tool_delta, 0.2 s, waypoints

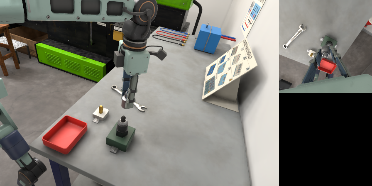R 14 376 463, 0 100 0, 36 0 -93, 34. Camera 1413, 9 60 80, 99 -14 0

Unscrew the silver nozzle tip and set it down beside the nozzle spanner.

R541434546500499509466
